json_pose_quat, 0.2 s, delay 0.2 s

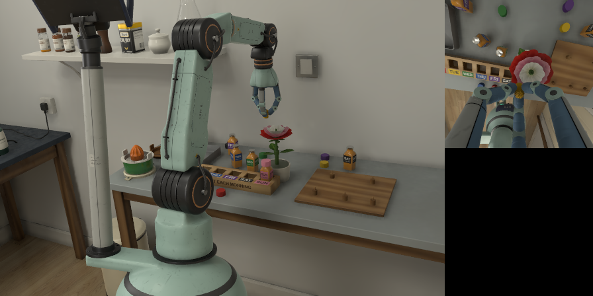R 444 -107 248, 1 0 -100, -50 -87 0, 10, tips 0 -12 145, 12 7 146, -11 7 146. Base. Camera -973 -440 702, 88 31 -37, 30 -95 -7
{"arm": {"position": [0.444, -0.107, 0.248], "rotation": [0.000, -0.967, 0.257, -0.005], "gripper": 0.010, "thumb": [0.000, -0.012, 0.145], "index": [0.012, 0.007, 0.146], "middle": [-0.011, 0.007, 0.146]}, "base": [0.000, 0.000, 0.000]}

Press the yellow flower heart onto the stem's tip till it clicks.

{"arm": {"position": [0.452, -0.138, 0.233], "rotation": [0.002, -0.964, 0.265, 0.005], "gripper": 0.011, "thumb": [0.000, 0.008, 0.133], "index": [-0.014, -0.008, 0.126], "middle": [0.015, -0.008, 0.126]}}
